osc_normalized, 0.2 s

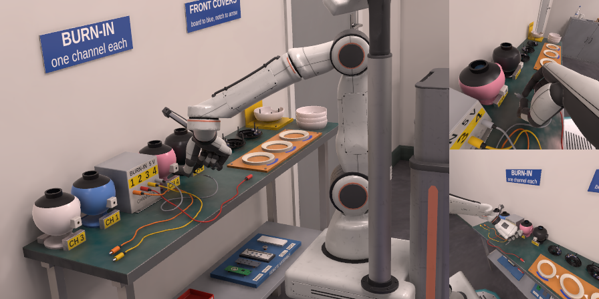R 559 1 859, 47 1 -89, 3 -100 0, 0, tips 24 52 154, 26 78 156, 9 64 89, -15 61 79, -31 59 72. Base. Camera -492 1557 1537, 49 -82 -31, -87 -49 -7

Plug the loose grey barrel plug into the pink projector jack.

[0.000, 0.000, 0.000, 0.000, 0.000, 0.000, 1.00, 0.000, 0.000, 0.000, 0.000, 0.000, 0.000, 0.000, 0.000, 0.000, 0.000, 0.000, 0.000, 0.000, 0.000, 0.000, 0.000, 0.000, 0.000]
